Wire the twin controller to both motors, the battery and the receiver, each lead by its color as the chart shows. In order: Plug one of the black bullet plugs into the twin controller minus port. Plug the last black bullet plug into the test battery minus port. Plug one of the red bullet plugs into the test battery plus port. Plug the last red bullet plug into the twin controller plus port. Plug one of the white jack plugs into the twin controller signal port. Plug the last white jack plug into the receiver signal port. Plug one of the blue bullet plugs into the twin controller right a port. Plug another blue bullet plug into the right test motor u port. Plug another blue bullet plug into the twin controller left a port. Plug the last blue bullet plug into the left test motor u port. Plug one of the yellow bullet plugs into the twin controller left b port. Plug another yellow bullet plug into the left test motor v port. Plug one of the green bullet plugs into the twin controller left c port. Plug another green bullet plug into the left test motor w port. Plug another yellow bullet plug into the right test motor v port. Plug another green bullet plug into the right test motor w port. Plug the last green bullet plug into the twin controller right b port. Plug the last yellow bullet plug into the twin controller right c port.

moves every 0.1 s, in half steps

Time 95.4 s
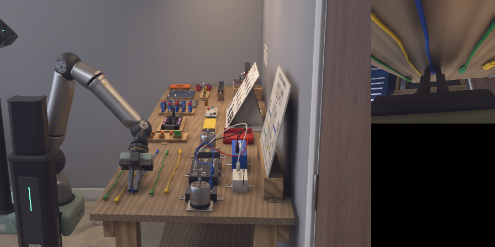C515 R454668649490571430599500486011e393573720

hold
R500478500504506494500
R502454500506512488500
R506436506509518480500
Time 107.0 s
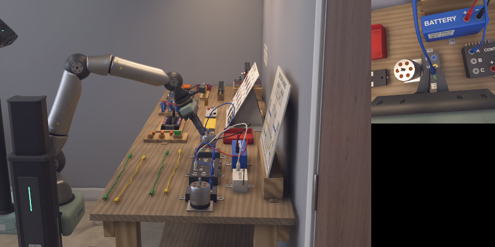C515 R518645737552585496486504401011e399576732

R566532488487492456500
R546540495489492466500e514506508
R526540499493496478500
R510534500498498490500
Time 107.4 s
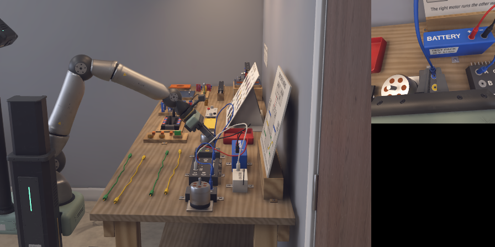C515 R527652736570571493490500400011e402577734

R502522500
hold
hold
hold
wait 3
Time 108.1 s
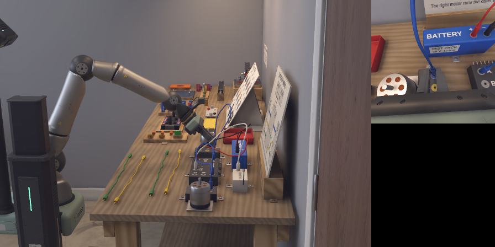C515 R527654736570571493491500400011e403577734

R498506500500500498500
R498512500502500496500
R500514500
R500514500500500500500
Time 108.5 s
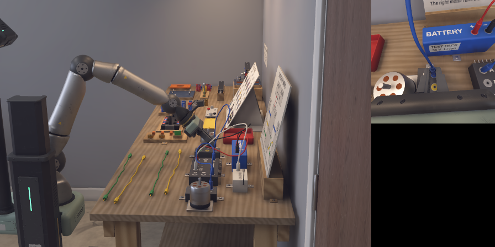C515 R527657736571570494491501400011e403578735

R500512500
R500512500
R500518500
R498522500500500502500
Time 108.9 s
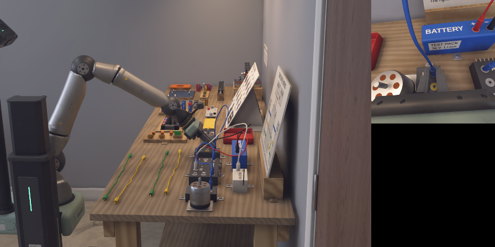C515 R527659736572569494491501400011e404578736

R498522500500500504500
R498526502
R498526502
R498520500
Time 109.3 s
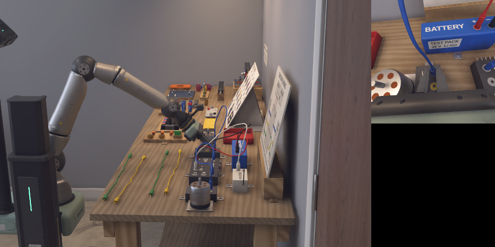C515 R527660736572569494491501400011e404578736

R498506500500500504500
R500498500
R500496500500500502500
hold
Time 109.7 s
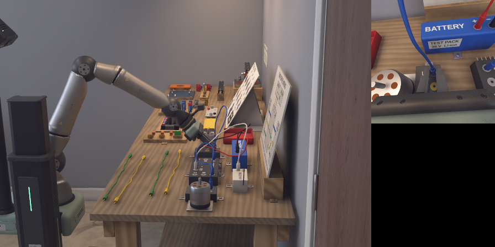C515 R527660736571570494491501400011e405578736

hold
R498496500500500500510
hold
hold
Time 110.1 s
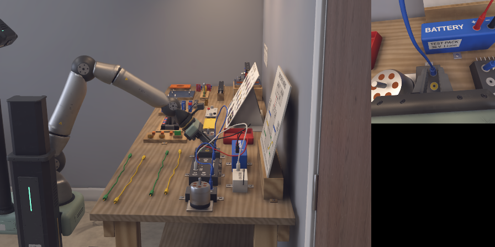C515 R527659736571570494491501400021e404578736

hold
R492492500
R474476501
R456464495494494504500
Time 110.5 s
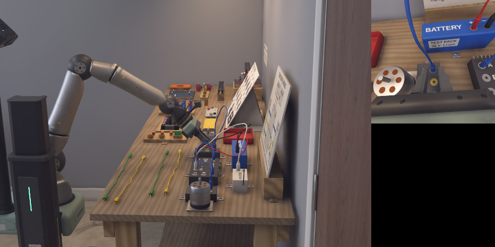C515 R523656736571570494491500400021e401577735

R446462486486486514500
R437470470479478527500
R428478450473472533500
R422486434471468535500
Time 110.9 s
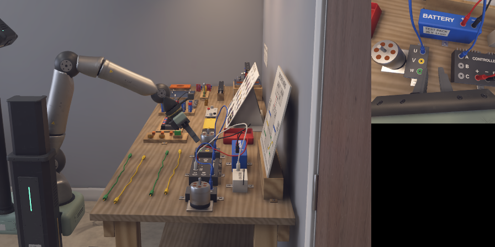C515 R508650727557582492511483402021e390573728

R422492426471466537500
R422496422469466539500
R422498420469468539500
R424498420469468539500
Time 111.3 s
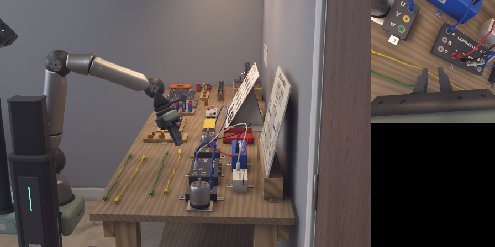C515 R491649710536592484542469415021e383571723

R426498418469468539500
R433498414469468537500
R447498404469466537500
R469502395467466539500
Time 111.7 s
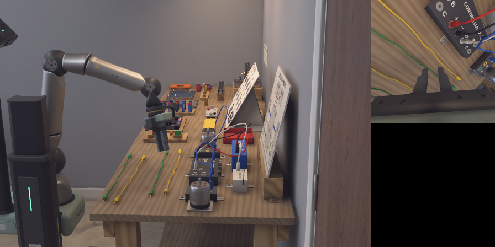C515 R478648690516594468571467437021e381571722

R491504390467468539500
R507504390469468537500
R513502390469468537500
R513506392469468537500
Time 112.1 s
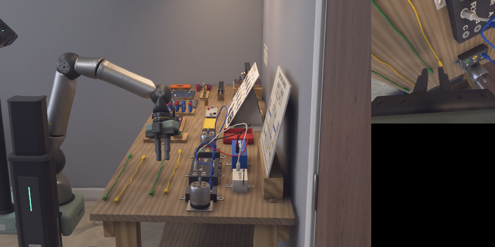C515 R479649666500586449591479465021e394574721

R513510396469468535500
R513520412471470531500e550520489
R510536434477474527500
R507544458483482521500
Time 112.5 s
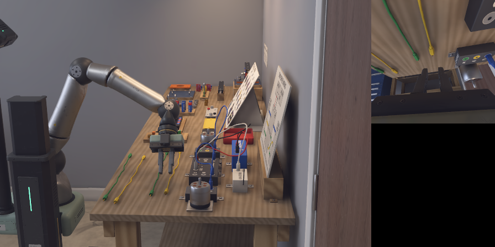C515 R481655649494574433599496487021e405578719

R503542482488488512500
R502532496494494504500
hold
R500502500498500500500
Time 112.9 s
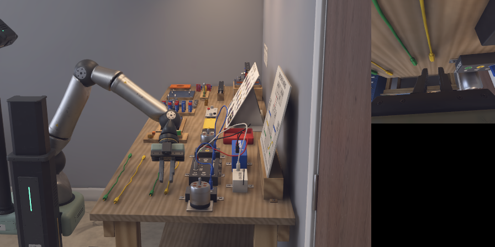C515 R482660648494571430600499491021e410580720

hold
hold
R500520500500500500496
R500538500
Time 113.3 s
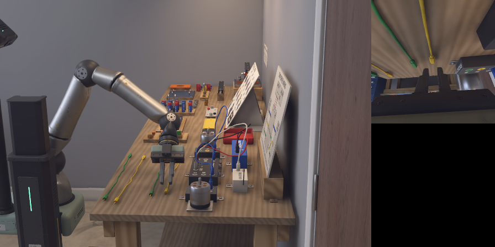C515 R482663648494571430600500491017e410580720

R500538500500502502500
R500530500
R500518502500500500500
hold
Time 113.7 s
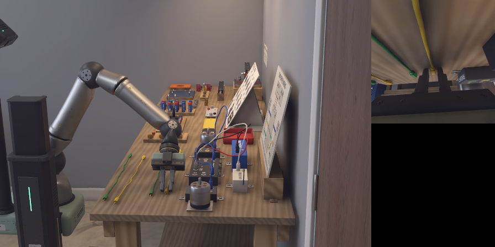C515 R482668648493571430600500490017e414582720

hold
R502500500500500500483
hold
hold
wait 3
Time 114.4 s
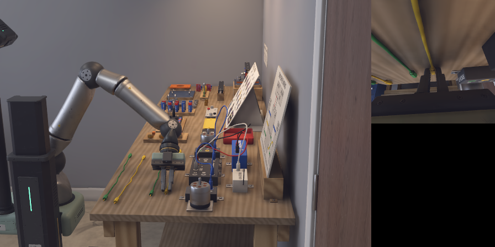C515 R482668648493571430600500490011e414582720

R500476500504506492500
R502450500510514484500
R500432508515522476500
R501426522519530469500
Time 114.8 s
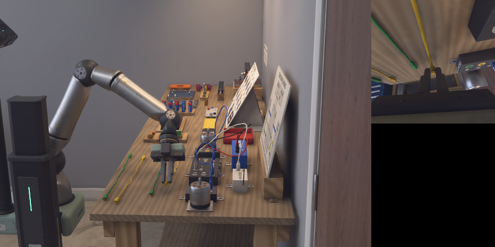C515 R482659649495576435597490480011e408579719

R495432544521534465500
R492448564523536463500
R488468578523536461500
R486486582525536461500
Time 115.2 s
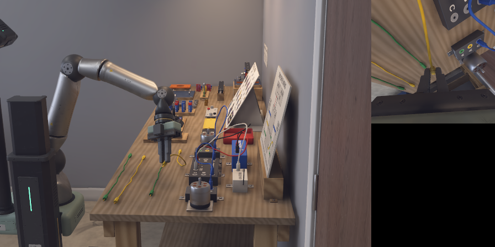C515 R480647662503586449582469452011e396574720

R494492584525536461500
R504492584523538463500
R522494579523536463500
R540494573525536461500
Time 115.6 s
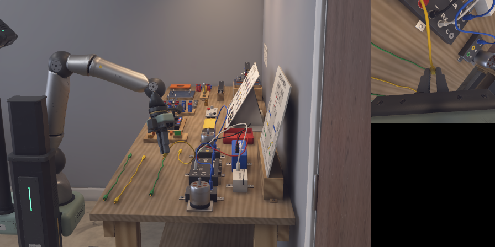C515 R481645680517591463554460426011e386572722

R556494562525536461500
R566494554523536461500
R569494548523536461500
R571494548523536459500
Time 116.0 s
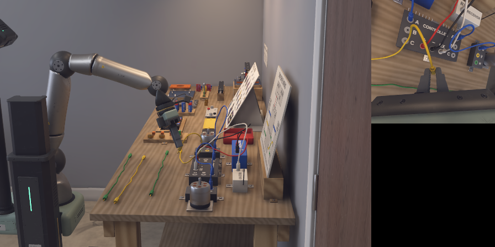C515 R495644693534590472518465408011e388572723

R571496546523536459500
R569496546523536461500
R567500546523536461500
R563508544521534461500
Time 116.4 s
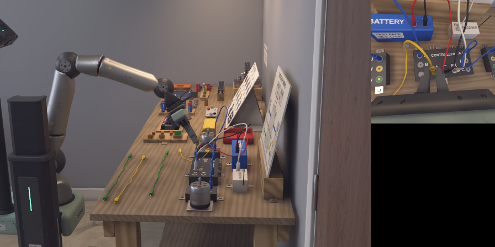C515 R511643703553581475482482403011e393573726

R543524531519530465500
R520540513515526472500
R506542504509516482500e508504510
R500536502506508492500
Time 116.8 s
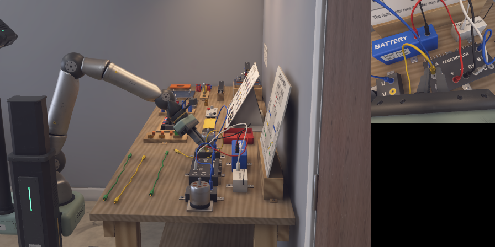C515 R517651708564572473462499407011e396575730

R498520498
R500506500500500498500
hold
R500500500500500500500
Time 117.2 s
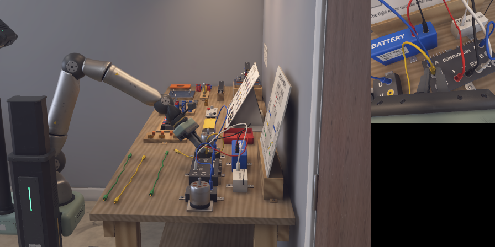C515 R517653708565571473461500408011e396575731

hold
R498506498
R498510496500500498500
R500512498
R500512500
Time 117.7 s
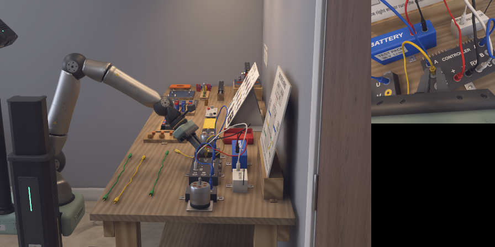C515 R517655707565571473461501408011e397575731

R500514500
R500514500
R500518498500500502500
R500520500
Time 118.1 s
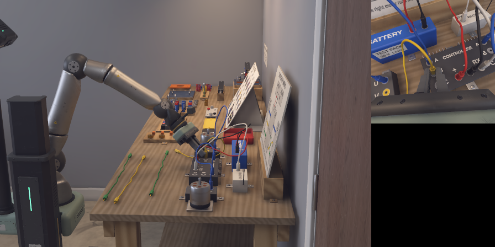C515 R517658707566571473461501408011e398576732

R498522500502500504500
R498526500
R498526500
R498516500
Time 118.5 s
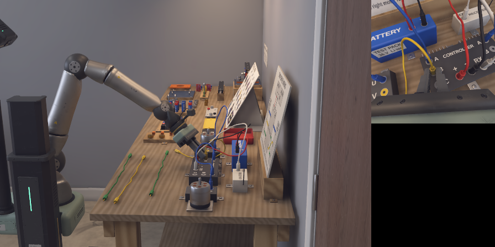C515 R517659707566570473461502408011e399576732

R500506498500502504500
R500498498500502502500
R500496498
hold
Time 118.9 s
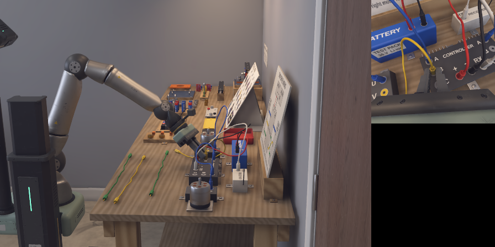C515 R517659707565571473461501408011e399576732

hold
R500496498500500500510
hold
hold
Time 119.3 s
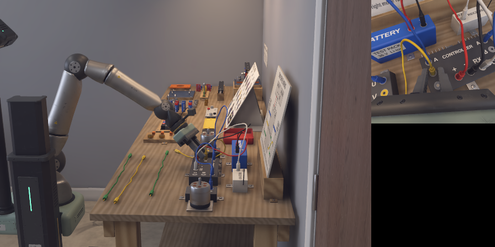C515 R517658707565571473460501408021e398576732

hold
R492492504
R476478511
R466468515504502506500
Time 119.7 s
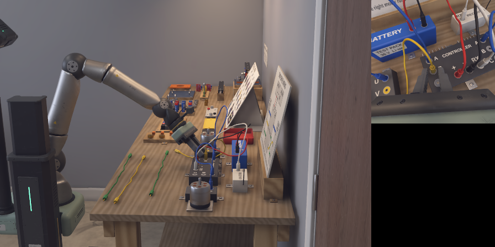C515 R514656708565571473461501408021e395575731

R466470517512506516500
R464476517521510527539
R457478525527512537500
R451480533533512541500
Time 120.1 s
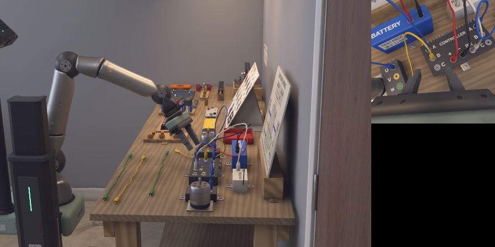C515 R506650712548585480454506412060e391573727

R447482540535512541500
R447488540533514543500
R447492540533514545500
R447496540535514545500
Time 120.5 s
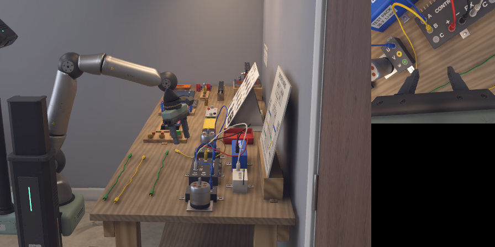C515 R494647721518598501442511419060e395574727

R447496542535514543500
R455496547533512543500
R468496553533514543500
R488498558533514545500
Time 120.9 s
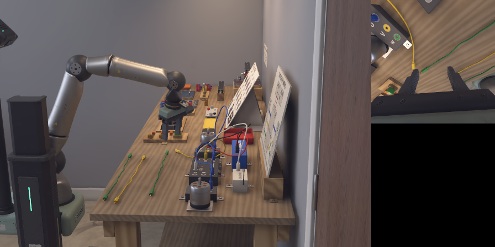C515 R484645732487596526431510429060e403577727

R510500560533514545500
R526502557533514541500
R529502549531512537500
R529504539523510531500
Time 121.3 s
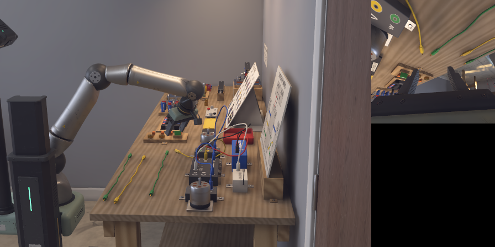C515 R488645744464579550422504437060e421586727

R527508533515508522500
R517506524508504510500
R506502508504502504500
hold
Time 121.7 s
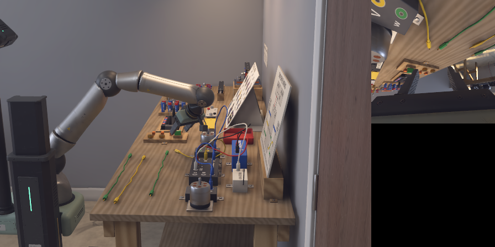C515 R492646749458571556420500440060e428592727

hold
hold
R498520508500500500460
R496542516500500500460
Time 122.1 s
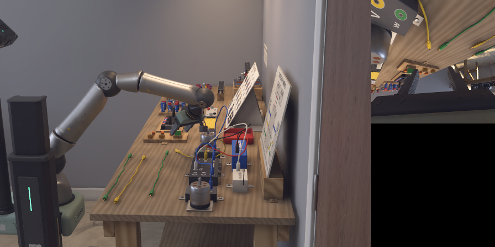C515 R492647749458571557420500440055e428592728

R495560520500502500463
R493566522
R493564520500502498500e504502502
R494556514
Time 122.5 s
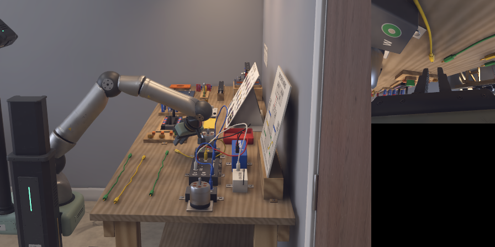C515 R490661754459571557419500441018e429593729

R498542506
R500532504
R500518500
hold
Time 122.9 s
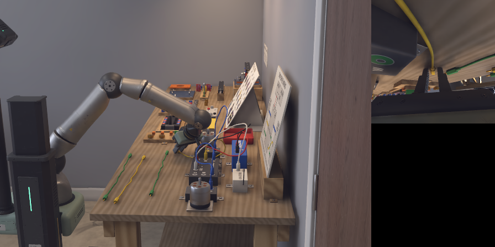C515 R490668755459571558419501442018e430594730

hold
R500500500500500500482
hold
hold
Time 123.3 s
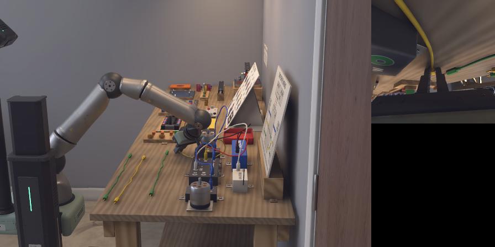C515 R490668755459571557419501442011e430594730

hold
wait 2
R500480502496498492500
R502460502489492482500
R502446500483486472500
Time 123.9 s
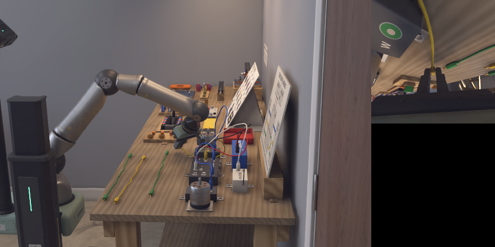C515 R490663755464577552422505438011e427591730

R506440496479484465500
R508434488477482459500
R513436478475480457500
R521450465475478457500
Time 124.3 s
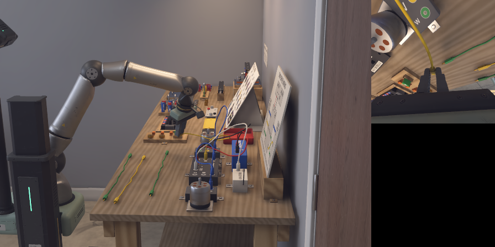C515 R493649751485593533435516426011e413582732

R527466457475478457500
R529482453475480457500
R531490455475480455500
R539496459475480455500
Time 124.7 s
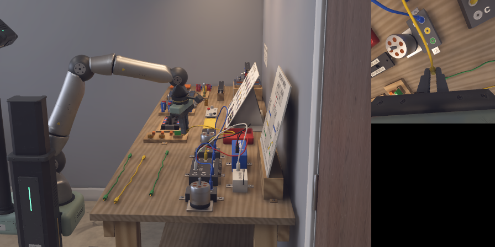C515 R499645741514598514454519413011e403577731

R545500467473480455500
R549506479473480455500
R550508487475480455500
R552514494475480455500
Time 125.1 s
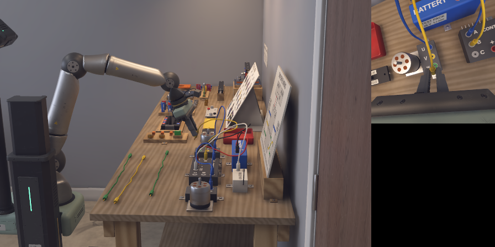C515 R510646737546589500475513404011e396575731

R550518499475480457500
R544522501477482461500
R532526501483486466500
R520530503489490478500
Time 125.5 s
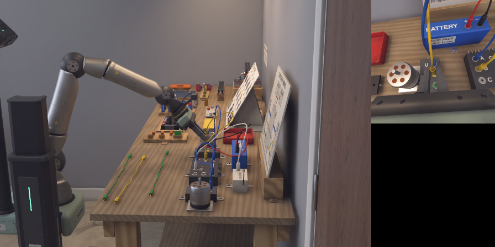C515 R519651737568573495489503401011e395575733

R510528502494494490500
R504518500498498496500
hold
R500502500
hold
R500502500
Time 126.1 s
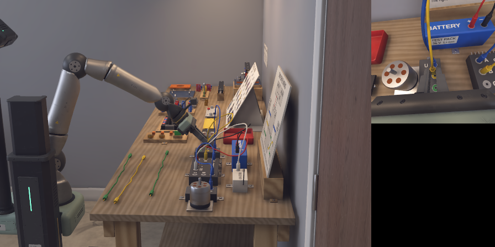C515 R520654737571571495491502400011e396575735

R498506498498500500500
R498512496498500498500
R498514498
R500512498
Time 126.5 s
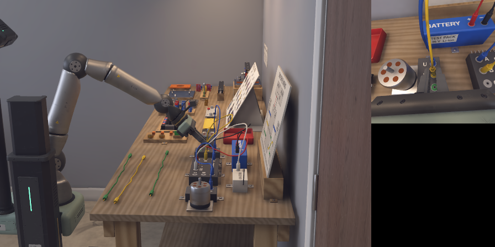C515 R520657737571570494491501400011e397576735

R500512500
R500514500
R500518500500500502500
R500522500
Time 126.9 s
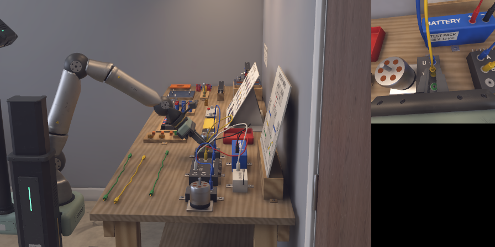C515 R519659737571570494491501400011e398576736

R500524500
R500528500498500504500
R500526500
R498518500
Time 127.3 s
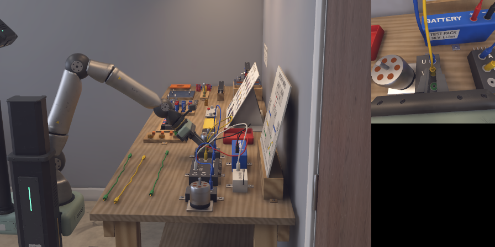C515 R520660737572569494491501400011e398576737

R500508500
R500498500500502504500
hold
R500496500500500500500
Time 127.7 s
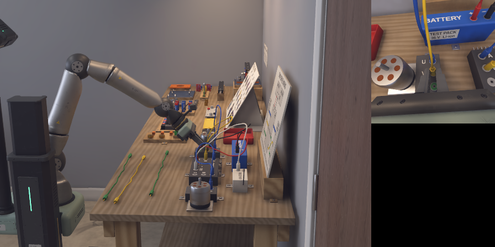C515 R520660737571570493491500400011e398576737

hold
hold
R500496500500500498510
hold
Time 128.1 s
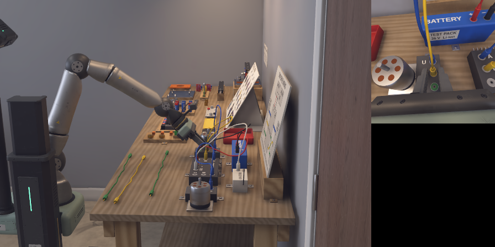C515 R520659737571570494491500400021e398576737

hold
hold
R490494500
R472478499
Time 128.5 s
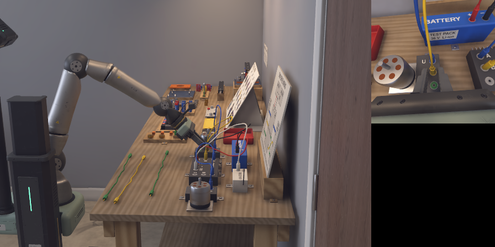C515 R518658737571570494491500400021e397576737

R458464495496494506500
R449462483486486516500
R441470464479478527500
R432476444475472533500
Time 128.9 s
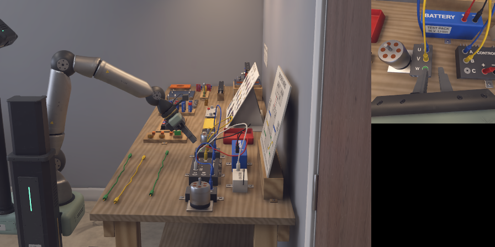C515 R506651731562579493504488401021e387572729

R432484428473468537500
R432492420471468537500
R433498416469468537500
R433496412469466539500
